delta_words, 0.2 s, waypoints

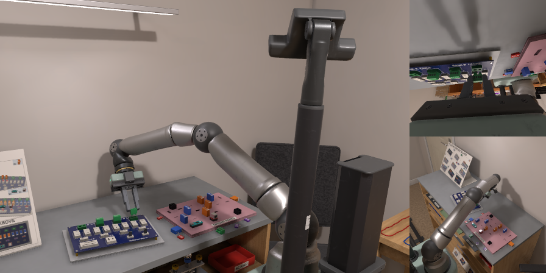R -219 562 1181, 31 71 -63, 90 0 45, 21. Base. Camera 625, 1 25 97, 100 -4 0

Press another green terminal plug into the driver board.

R down 1 close 21 B500500500
